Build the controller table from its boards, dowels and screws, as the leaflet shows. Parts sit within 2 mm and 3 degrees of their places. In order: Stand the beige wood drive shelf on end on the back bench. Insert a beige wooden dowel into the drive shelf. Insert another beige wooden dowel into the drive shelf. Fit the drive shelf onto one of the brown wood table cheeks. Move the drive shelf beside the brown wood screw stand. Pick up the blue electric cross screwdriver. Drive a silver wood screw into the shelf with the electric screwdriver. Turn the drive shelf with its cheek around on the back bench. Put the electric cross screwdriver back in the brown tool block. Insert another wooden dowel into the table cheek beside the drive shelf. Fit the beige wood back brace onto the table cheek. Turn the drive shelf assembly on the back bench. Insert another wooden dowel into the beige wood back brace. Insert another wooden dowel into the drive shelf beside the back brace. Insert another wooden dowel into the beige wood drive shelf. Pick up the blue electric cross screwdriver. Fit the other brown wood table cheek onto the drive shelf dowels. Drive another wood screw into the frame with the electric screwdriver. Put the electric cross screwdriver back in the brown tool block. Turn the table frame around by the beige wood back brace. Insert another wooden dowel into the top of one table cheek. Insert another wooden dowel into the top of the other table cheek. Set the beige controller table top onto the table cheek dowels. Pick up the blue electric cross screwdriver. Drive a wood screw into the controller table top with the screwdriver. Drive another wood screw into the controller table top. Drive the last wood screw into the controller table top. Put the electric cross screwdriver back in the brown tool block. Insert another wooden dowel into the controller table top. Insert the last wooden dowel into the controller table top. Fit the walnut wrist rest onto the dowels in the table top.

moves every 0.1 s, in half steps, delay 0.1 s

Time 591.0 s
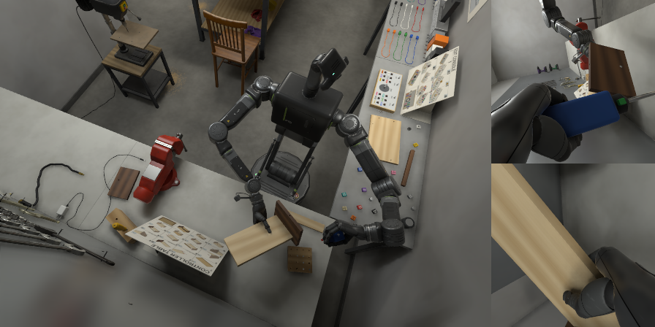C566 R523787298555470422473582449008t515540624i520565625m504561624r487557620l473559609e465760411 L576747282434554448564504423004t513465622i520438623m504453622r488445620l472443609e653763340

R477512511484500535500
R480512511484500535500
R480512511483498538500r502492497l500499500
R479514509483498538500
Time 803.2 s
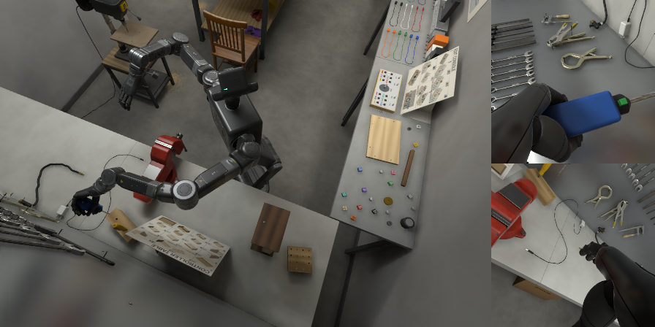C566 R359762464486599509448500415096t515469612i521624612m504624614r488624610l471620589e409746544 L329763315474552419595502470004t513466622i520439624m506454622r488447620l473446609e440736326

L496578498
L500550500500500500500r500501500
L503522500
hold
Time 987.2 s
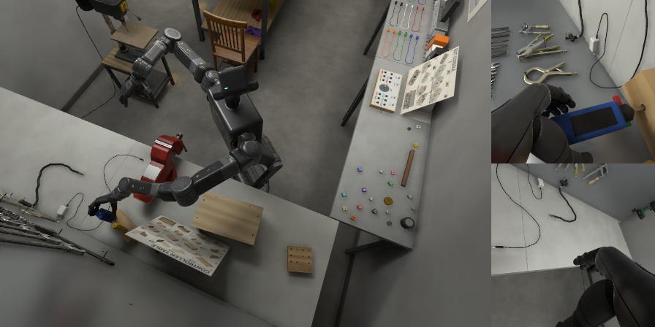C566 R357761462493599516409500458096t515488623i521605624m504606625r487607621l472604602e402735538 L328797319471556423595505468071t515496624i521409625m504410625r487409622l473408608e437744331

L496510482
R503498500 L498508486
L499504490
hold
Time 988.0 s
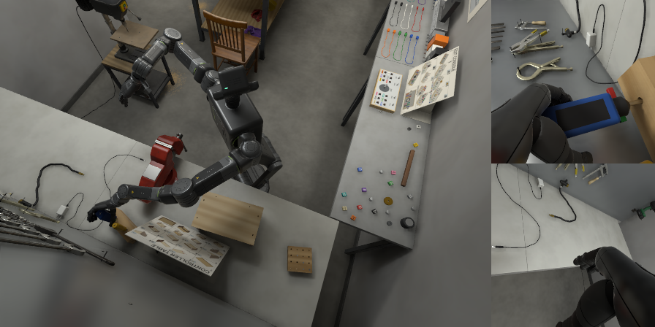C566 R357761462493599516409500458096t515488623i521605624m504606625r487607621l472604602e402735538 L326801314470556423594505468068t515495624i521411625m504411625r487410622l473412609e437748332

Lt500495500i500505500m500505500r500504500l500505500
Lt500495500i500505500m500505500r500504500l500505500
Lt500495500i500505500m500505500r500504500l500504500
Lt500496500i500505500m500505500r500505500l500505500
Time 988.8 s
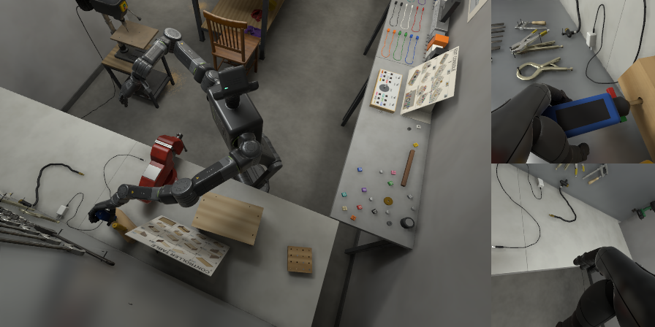C566 R357761462493599516409500458096t515488623i521605624m504606625r487607621l472604602e402735538 L326801314471556423594505468044t515484624i521424625m504424625r487421622l473426609e437748332

Lt500496500i500505500m500505500r500506500l500505500
Lt500496500i500505500m500505500r500506500l500505500
Lt500496500i500505500m500505500r500506500l500505500
Lt500496500i500505500m500505500r500506500l500505500
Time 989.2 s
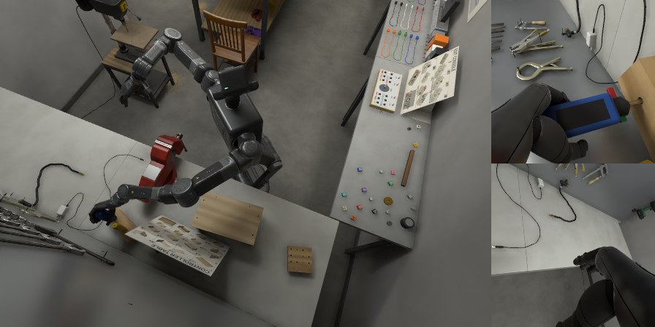C566 R357761462493599516409500458096t515488623i521605624m504606625r487607621l472604602e402735538 L326801314471556423594505468033t515479624i521431625m504431625r487428622l473432609e437748332

Lt500496500i500505500m500505500r500506500l500505500
Lt500495500i500499500m500505500r500506500l500505500
Lt500495500i500498500m500505500r500506500l500505500
Lt500501500m500505500r500506499l500505500
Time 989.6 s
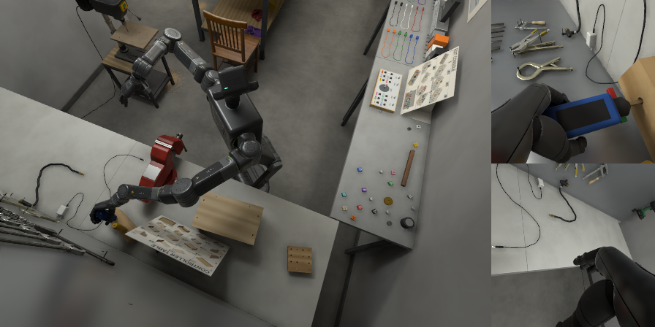C566 R357761462493599516409500458096t515488623i521605624m504606625r487607621l472604602e402735538 L326801314471556423594505468024t515474624i521433626m504437625r487436622l472439609e436748332

Lt500502500m500505500r500506499l500505500
Lm500505500r500506500l500505500
Lm500505500l500504500
Lm500505500r500499500
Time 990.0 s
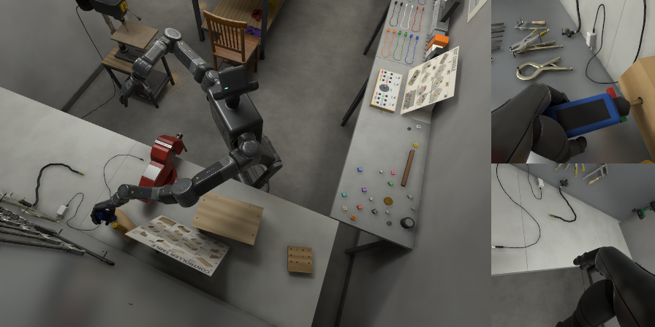C566 R357761462493599516409500458096t515488623i521605624m504606625r487607621l472604602e402735538 L326801314471556423594505468022t515475624i521432626m504444625r487443622l472445609e437748332

Lm500505500r500499500
Lt501486497i500507498m500502498r500502499l500496500
Lt502473492i500514496m501504497
Lt504466486i499518494m501507496r501504498l500498500
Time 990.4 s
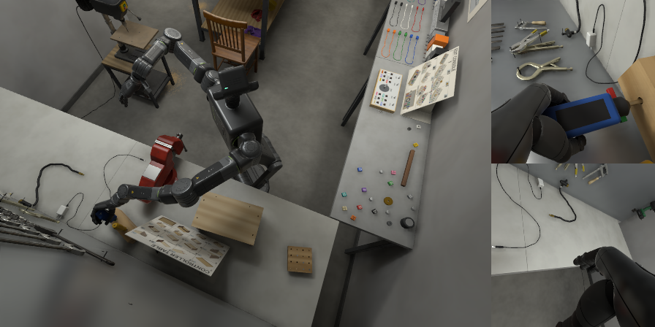C566 R357761462493599516409500458096t515488623i521605624m504606625r487607621l472604602e402735538 L326801314471556423594505468013t515470624i521435625m504449624r487444621l472444609e436748332

Lt504470487m500506497r501505498
Lt504472488m500504498
Lt504472488i500514496m500502499r500503499
hold
Lt504471488
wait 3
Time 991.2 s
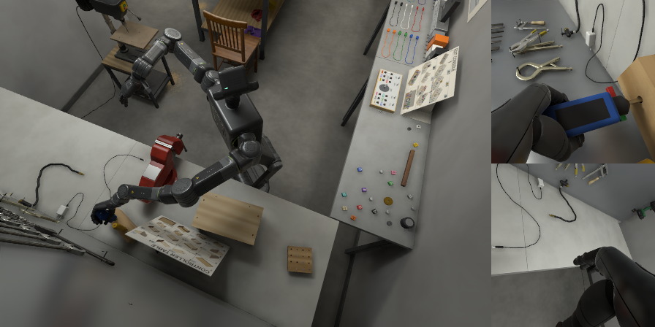C566 R357761462493599516409500458096t515488623i521605624m504606625r487607621l472604602e402735538 L326801314471556422594504468008t515467623i521437624m504452622r488445620l472444609e436748332

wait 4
L503478500
L503458500
L501432499
L506420500
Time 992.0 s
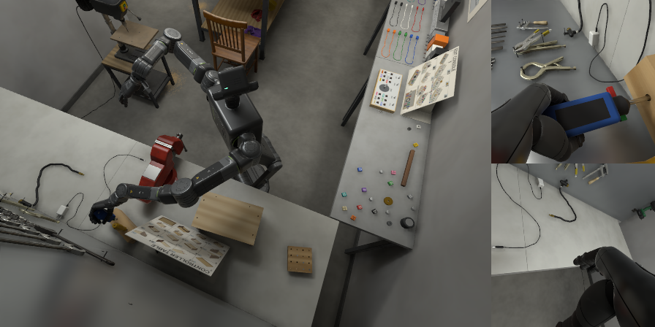C566 R357761462493599516409500458096t515488623i521605624m504606625r487607621l472604602e402735538 L326796314471556422594504467008t515467623i521437624m504452622r488445620l472444609e437746332

L508412500504500502500
L518414502506500500500e519444488
L538416502507500499500
L561416506509500497500
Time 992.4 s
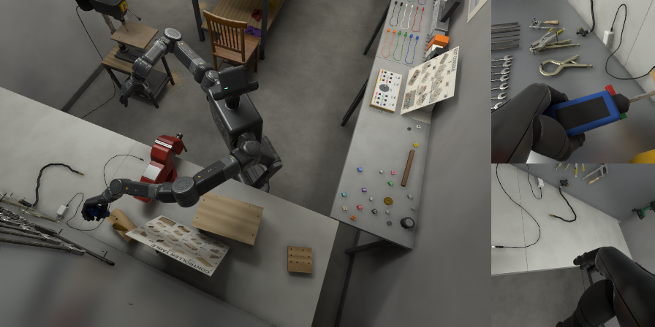C566 R357761462493599516409500458096t515488623i521605624m504606625r487607621l472604602e403735538 L328779315470557423594505467008t516467623i521437624m504452622r488446620l472444609e440736329

L578424509507502496500
L589430512506504497500e571444452
L593440511501504499500e573452455
L594442512500504500500e577458460
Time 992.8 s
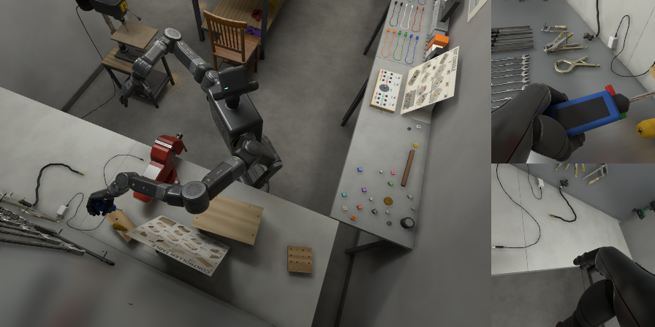C566 R357761462493599516409500458096t515488623i521605624m504606625r487607621l472604602e402735538 L344764317469560426594505465007t516467623i521437624m504452622r488446620l472444609e452724320

L597444512499506501500e580464463
L596448511497506500500e582472464
L592450507496508501500e580478468
L583456504496508501500
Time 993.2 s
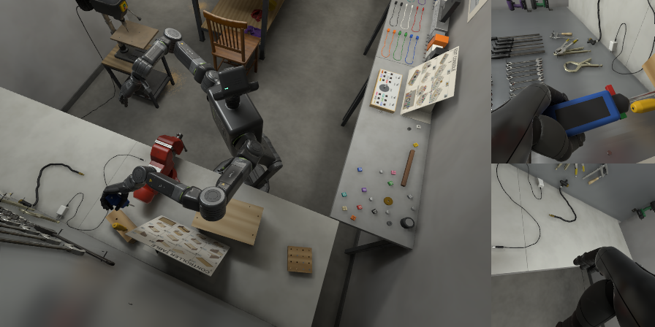C566 R357761462493599516409500458096t515488623i521605624m504606625r487607621l472604602e402735538 L363753320465558426592505460007t516467623i521437624m504452622r488446620l472444609e470716312

L565468502496506501500
L545476501496504501500
L523488501
L508494500r500501500
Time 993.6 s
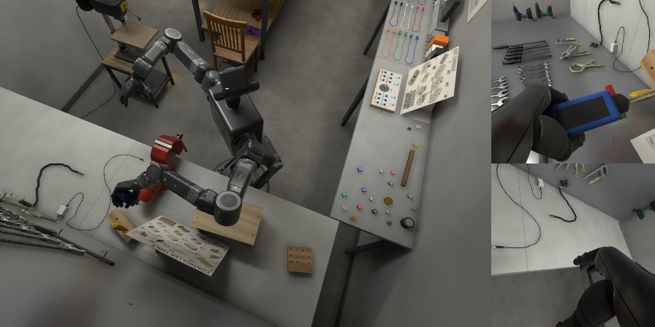C566 R358761462493599516409500458096t515488623i521605624m504606625r487607621l472604602e402735538 L375747321460555426590505456007t516467623i521437624m504452622r488446620l472444609e483714307

hold
hold
hold
hold
L503496500501500499500
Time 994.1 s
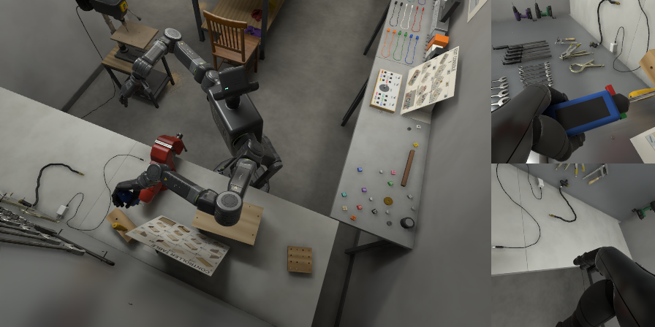C566 R357761462493599516409500458096t515488623i521605624m504606625r487607621l472604602e402735538 L375747321461555426590505456007t516467623i521437624m504452622r488446620l472444609e483714307

hold
hold
Lt501471487
hold
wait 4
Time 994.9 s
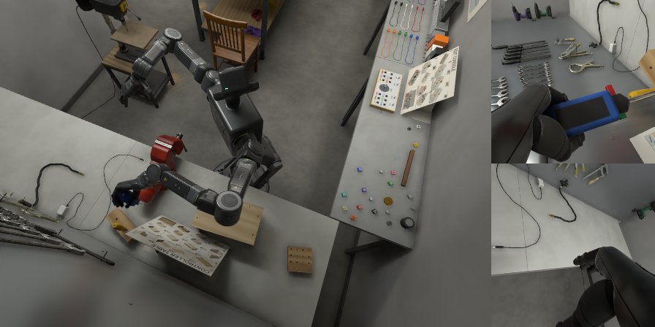C566 R357761462493599516409500458096t515488623i521605624m504606625r487607621l472604602e402735538 L375747321461555426590505456007t516467623i521437624m504452622r487445620l472444609e483714307

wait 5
B499501503
B496503511
B492505523
B487507536
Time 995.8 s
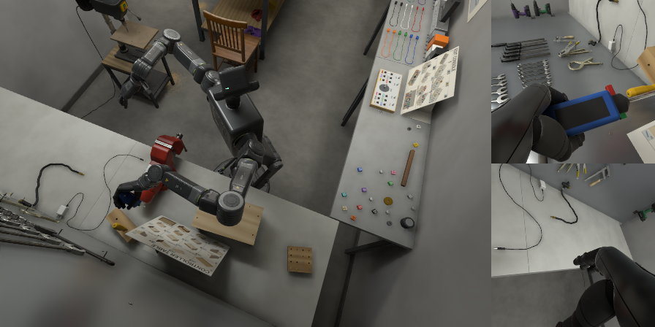C566 R357761459493599515410500456096t515488623i521605624m504606625r487607621l472604602e402735537 L378747318463555425591504458007t516467623i521437624m504452622r487445620l472444609e486714307

B482510547
B479512556
B476514564
B474515571
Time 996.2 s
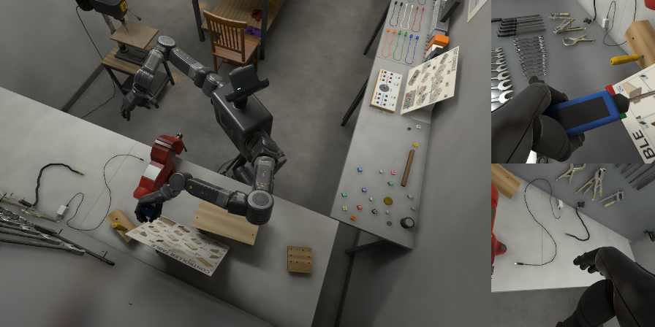C566 R364761439490599514418500443096t515488623i521605624m504606625r487607621l472604602e396735525 L406747303474555421596505472007t516467623i521437624m504452622r487445620l472444609e511714308

B472516575
B472515575
B472515576
B473515574
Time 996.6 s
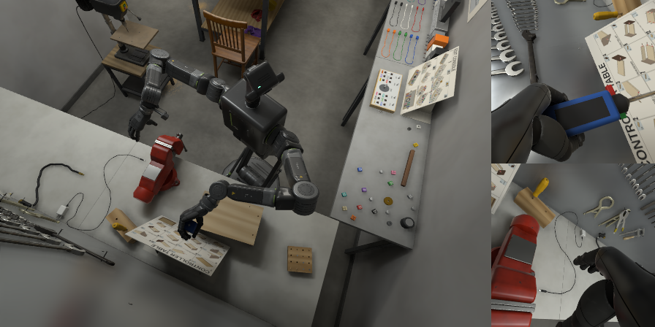C566 R379761411487598512433500426096t515488623i521605624m504606625r487607621l472604602e391735503 L450747288493555417600505494007t516467623i521437624m504452622r487445620l472444609e550714316

B474515571
B477513563
B480511555
B483510546
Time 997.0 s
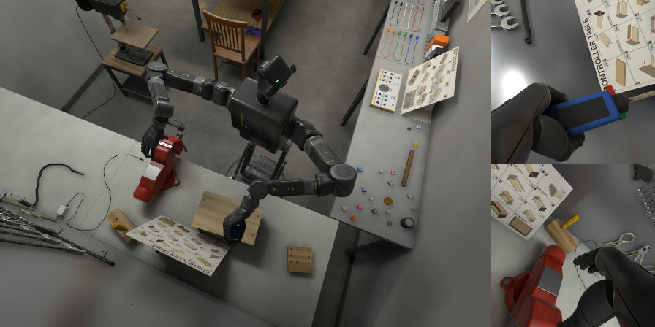C566 R398761390485598509449500414096t515488623i521605624m504606625r487607621l472604602e390735481 L492747284510555417599505515007t516467623i521437624m504452622r487445620l472444609e585714332

B487508535
B492505523
Lt500472488r501502499 B496502511
hold
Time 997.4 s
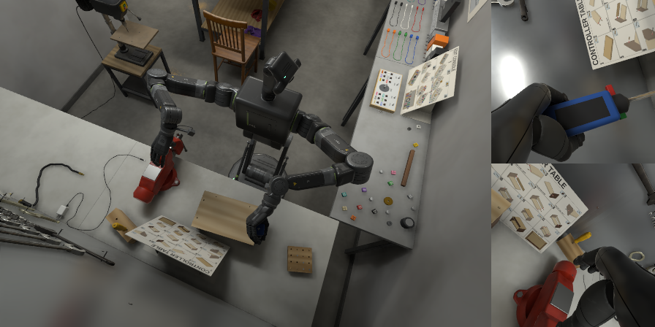C566 R408761382484598507458500409096t515488623i521605624m504606625r487607621l472604602e392735470 L512747285517555418597505524007t516467623i521437624m504452622r488445620l472444609e602714344

hold
L499498501
Lr500501500
hold
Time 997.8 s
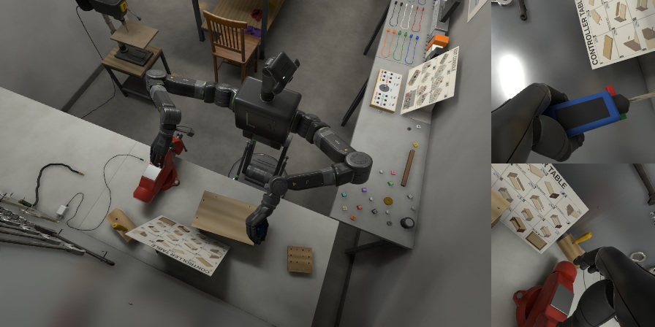C566 R407761382485599508458500409096t515488623i521605624m504606625r487607621l472604602e392735469 L511747285518555418597505524007t515467623i521437624m504452622r488445620l472444609e603714345

hold
hold
hold
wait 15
L517500498501496499500t501474489i499512497m500501500
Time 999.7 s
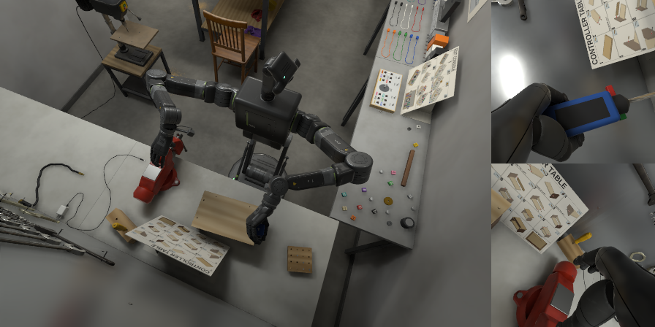C566 R407761382485599507458500409096t515488623i521605624m504606625r487607621l472604602e392735469 L511747285518555418597505524007t515467623i521437624m504452622r488445620l472444609e603714345

L534506492504494499500t501477491i499510498r500501500
L557522485504492499500t500480492i500509498m500500501
L573540481501492499500t500482493i500509498
L587552478501492499500t500483494r500501500
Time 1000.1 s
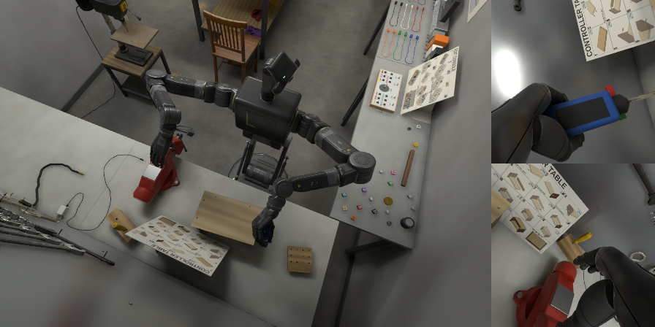C566 R407761382485599507458500409096t515488623i521605624m504606625r487607621l472604602e392735469 L519751283522556420596503529009t515467623i521436624m504451623r488445621l472444609e607716345

L590554478501492499500t500484495i500508498m500501499e563540520
L590554476501492499500e560542523
L588554477499492499500t500485495e556544524
L585556477499492499500i499507499e552544525
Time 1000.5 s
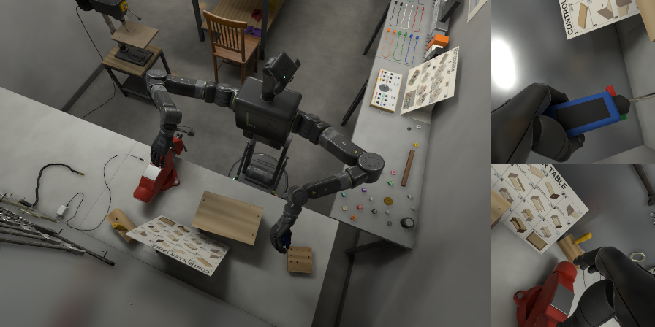C566 R407761382485599507458500409096t515488623i521605624m504606625r487607621l472604602e392735469 L538763278527556422594502534009t515468623i521436624m504451623r488444621l472444609e620726349

L585556477499490499500t500485496m500500501e547542527
L586558474499488499500e540542525
L580560474497488497500t500486496r500501500e535546522
L567564475496488498500m500501499e525548515
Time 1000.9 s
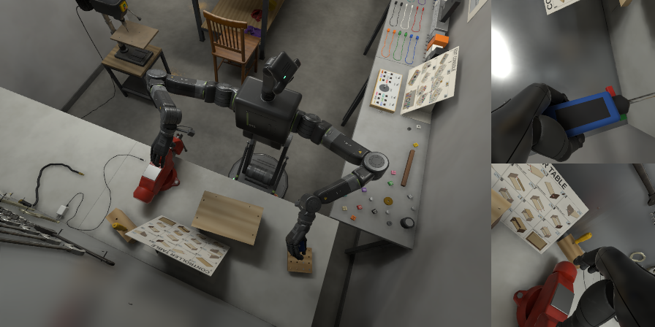C566 R407761382485599507458500409096t515488623i521605624m504606625r487607621l472604602e392735469 L556775272533555423591502541010t515468623i521435625m504450624r488444621l472444609e630735354

L553566477496486498500e510532505
L533554485496490498500
L516540493499494499500
L504518499
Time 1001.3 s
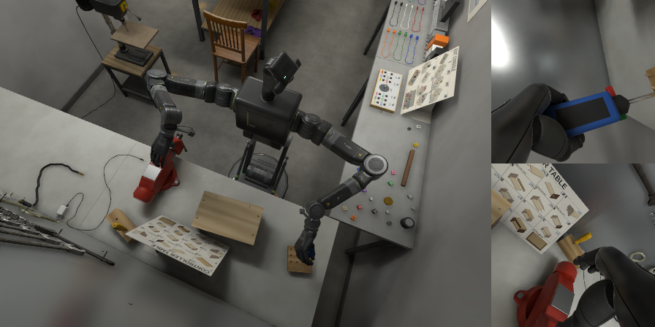C566 R407761382484598508458500409096t515488623i521605624m504606625r487607621l472604602e392735469 L566788268540552424588502548010t515468623i521435625m504451623r488444621l472444609e633742356

hold
L498496504500500500500
hold
L500496503
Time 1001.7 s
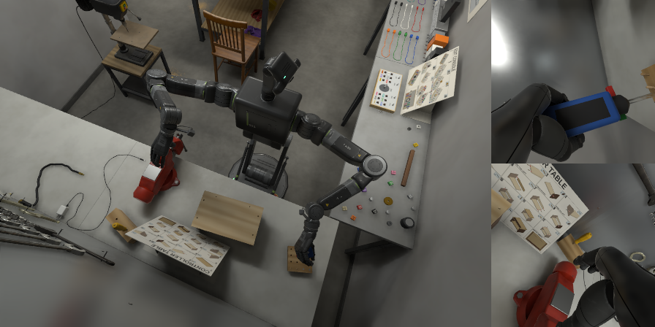C566 R407761382484599507458500409096t515488623i521605624m504606625r487607621l472604602e392735469 L567790268541552425588501548010t515468623i521435625m504451623r488444621l472444609e632743356

hold
hold
L497496503
L496496501
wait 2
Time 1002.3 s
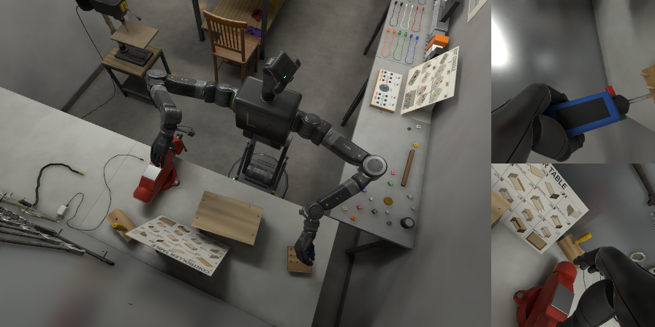C566 R407761382484598507458500409096t515488623i521605624m504606625r487607621l472604602e392735469 L566790268541552425588501548010t515468623i521435625m504451623r488444621l472444609e632743355

L500496503
hold
hold
hold
hold
hold
Lt500487496m500502499
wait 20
L498502507
L495506513500500503500
L497508508
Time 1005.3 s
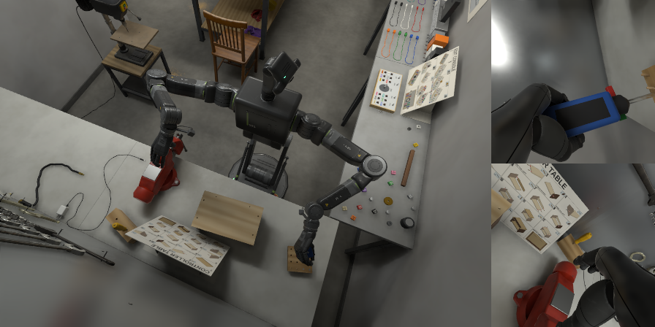C566 R407761382484598507458500409096t515488623i521605624m504606625r487607621l472604602e392735469 L566790268541552425588501548010t515468623i521435625m504451623r488444621l472444609e632743355

L499508501
L499508499
L499508501
hold
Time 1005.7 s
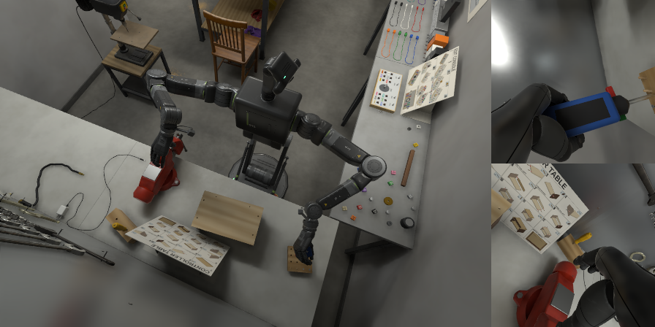C566 R407761382484599507458500409096t515488623i521605624m504606625r487607621l472604602e392735469 L566792269540552424588503548010t515468623i521435625m504451623r488444621l472444609e632744355

hold
hold
hold
hold
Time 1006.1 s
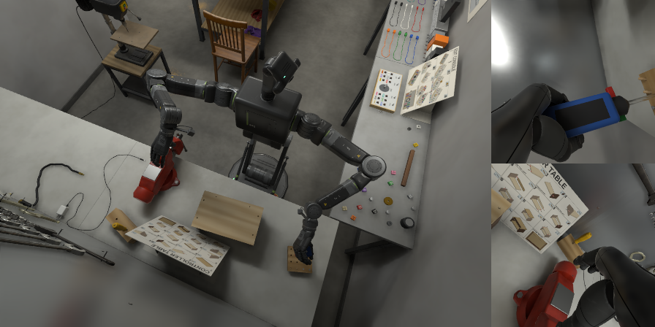C566 R407761382484599507458500409096t515488623i521605624m504606625r487607621l472604602e392735469 L565792269540552424588503548010t514468623i520435625m504451623r488444621l472444609e632744355

hold
hold
hold
Lt502487496i500508498
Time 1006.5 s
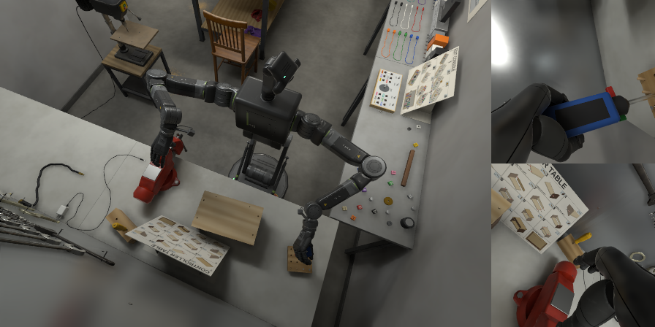C566 R407761382484599507458500409096t515488623i521605624m504606625r487607621l472604602e392735469 L566793269540552425588503548010t514468623i520435625m504451623r488444621l472444609e632744355

hold
hold
hold
L500502500
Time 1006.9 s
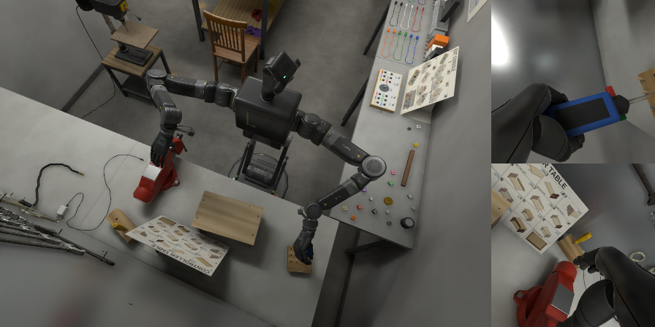C566 R407761382484599507458500409096t515488623i521605624m504606625r487607621l472604602e392735469 L566793269540552425588503548010t515468623i521436625m504451623r488444621l472444609e632744355

hold
hold
hold
hold
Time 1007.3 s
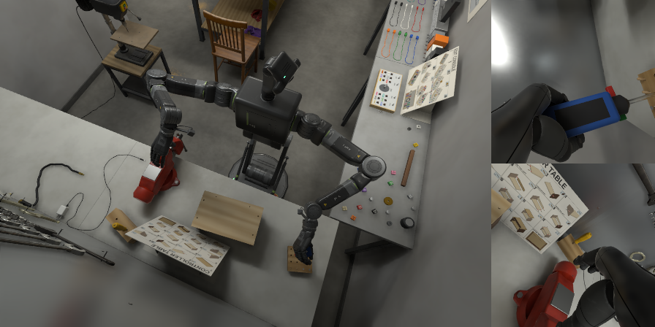C566 R407761382484599507458500409096t515488623i521605624m504606625r487607621l472604602e392735469 L566793269540552425588503548010t515468623i521436625m504451623r488444621l472444609e632744355

hold
hold
hold
hold
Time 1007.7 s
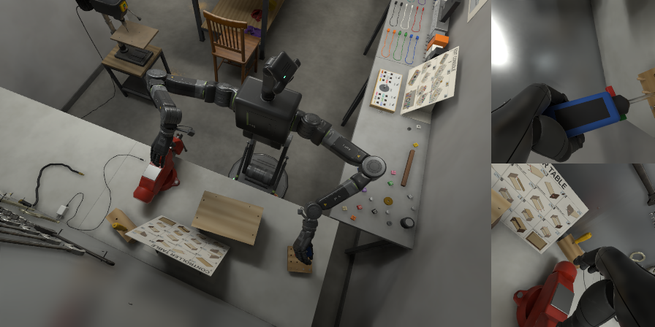C566 R407761382484599507458500409096t515488623i521605624m504606625r487607621l472604602e392735469 L566793269540552425587503548010t515468623i521436625m504451623r488444621l472444609e632744355

hold
hold
hold
hold
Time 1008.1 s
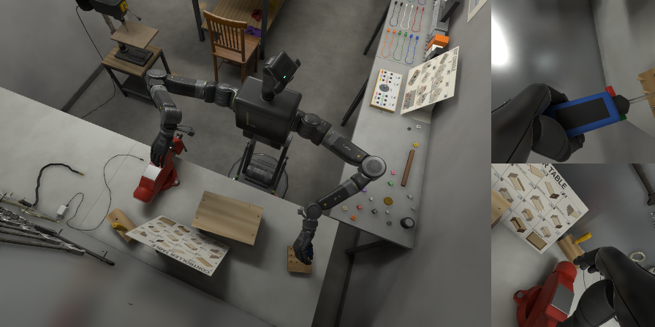C566 R407761382484599507458500409096t515488623i521605624m504606625r487607621l472604602e392735469 L566793269540552425588503548010t515468623i521436625m504451623r488444621l472444609e632744355

hold
hold
hold
hold
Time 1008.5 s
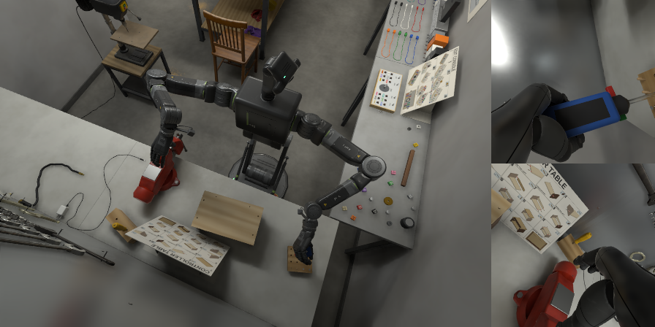C566 R407761382484599507458500409096t515488623i521605624m504606625r487607621l472604602e392735469 L566793269540552425588503548010t515468623i521436625m504451623r488444621l472444609e632744355

hold
hold
hold
L501484501
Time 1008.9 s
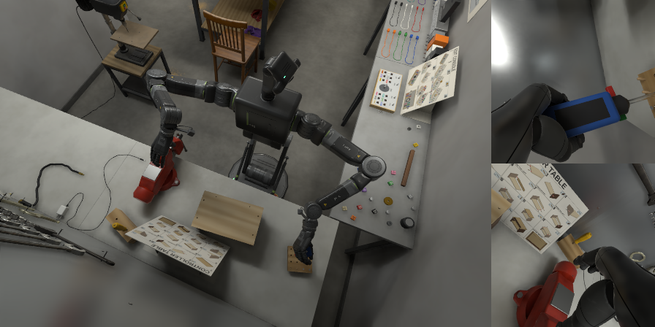C566 R407761382484599507458500409096t515488623i521605624m504606625r487607621l472604602e392735469 L566793269540552425588503548010t515468623i521436625m504451623r488444621l472444609e632744355

L501464501
L499444501499502501500
L493438507499508501500
L487434515500520503500
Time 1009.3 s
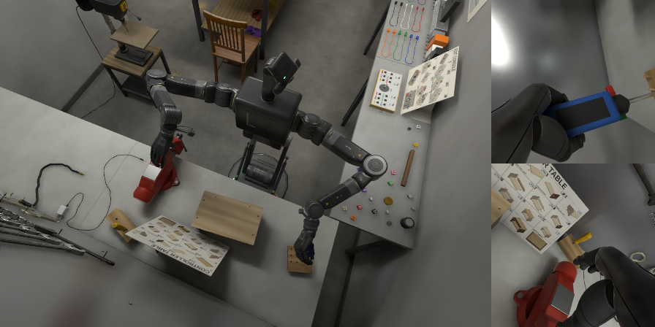C566 R407761382484598508458500409096t515488623i521605624m504606625r487607621l472604602e392735469 L566787269540552425588503548010t516468623i521436625m504451623r488444621l472444609e633743356

L478432523498530504500
L471434530498536504500
L462438536498538504500
L454438541500540506500
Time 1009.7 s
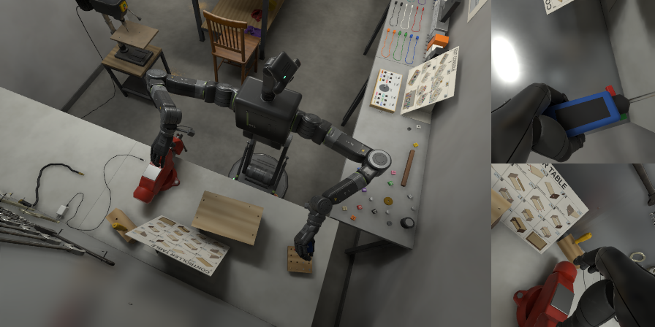C566 R407761382484599507458500409096t515488623i521605624m504606625r487607621l472604602e392735469 L561774273524552418595505531010t516468623i521436625m504451623r488444621l472444609e637742362

L446438545498540504500
L441442548497538503500e503484506
L435446553499538501500e496478498
L432450556499538501500e492476494
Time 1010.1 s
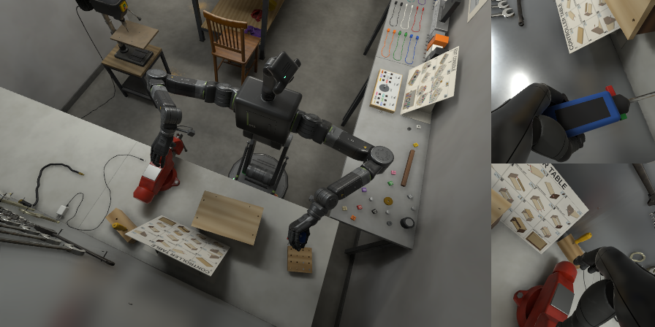C566 R407761382484598507458500409096t515488623i521605624m504606625r487607621l472604602e392735469 L549762281498551414600508503010t516468623i521436625m504452623r488444621l472444609e639741364

L430456560499538501500
L428460563500540500500
L428466563499540499500
L429472562499538499500
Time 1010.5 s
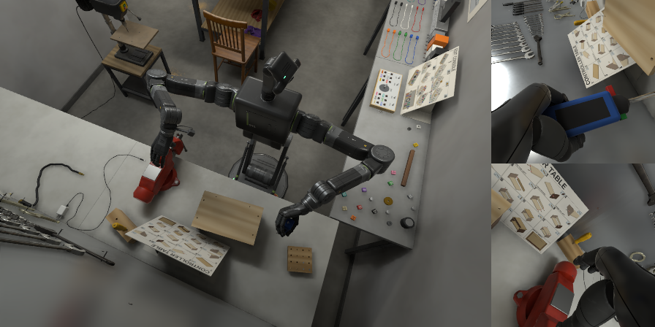C566 R407761382484599507458500409096t515488623i521605624m504606625r487607621l472604602e392735469 L534753294474550417597508475010t516468623i521436625m504452623r488444621l472444609e637736362

L430480560500538497500
L435490559500540497500
L439502555499538496500e471492472
L449520548500538494500e471498472
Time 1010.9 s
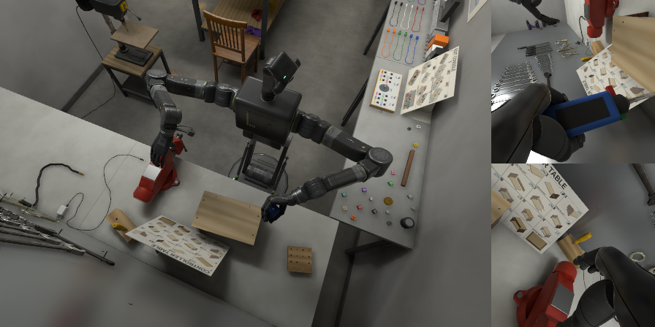C566 R407761382484599507458500409096t515488623i521605624m504606625r487607621l472604602e392735469 L518749306453550427586506449009t516468623i521436625m504452623r488444621l472444609e632733357

L459532539502536493500
L475538526502526496500
L488532514500516497500
L497518506t499488497r499500500
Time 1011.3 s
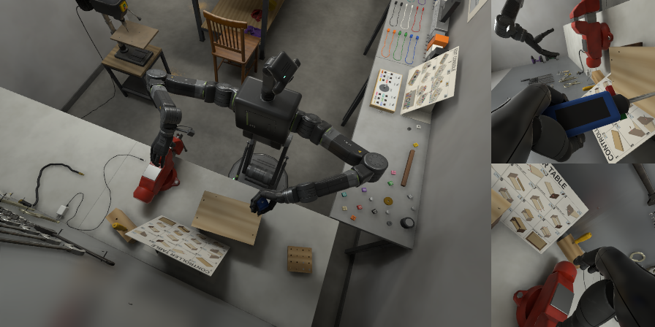C566 R407761382484599507458500409096t515488623i521605624m504606625r487607621l472604602e392735469 L509755315439552439572503430009t516468623i521436625m504452623r488444621l472444609e627734352

L500504503
hold
hold
hold
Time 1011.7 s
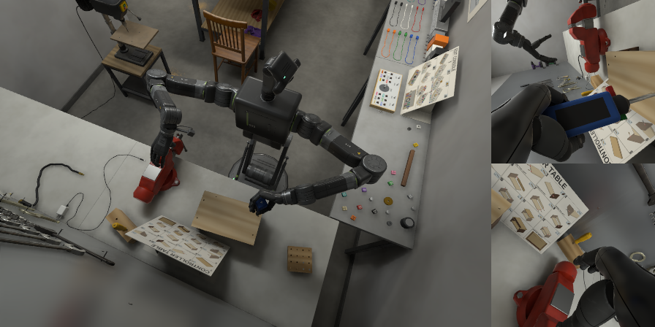C566 R407761382484599507458500409096t515488623i521605624m504606625r487607621l472604602e392735469 L508758315438552441570502428010t515468623i521436625m504452623r487444621l472444609e626735351

L501498501
hold
L501500501
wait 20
Lr501502500
hold
hold
hold
